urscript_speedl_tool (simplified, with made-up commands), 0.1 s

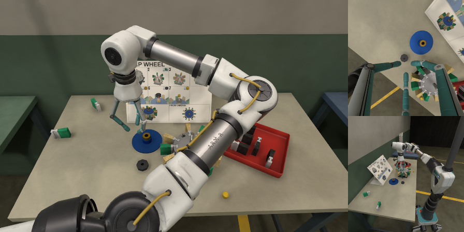R -134 540 500, 0 100 0, 96 0 28, 33, tips 0 -23 199, 19 12 200, -20 11 199. Base. Camera 752, 1 69 72, 100 -1 0

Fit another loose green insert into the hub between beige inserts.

speedl(in_tool([0.000, 0.000, 0.000, 0.00, 0.00, 0.00]), a=5)
rq_move(207)
set_thumb([0.000, 0.000, 0.000])
set_index([0.000, 0.000, 0.000])
set_middle([0.000, 0.000, 0.000])
set_base([0.097, 0.200, 0.25])
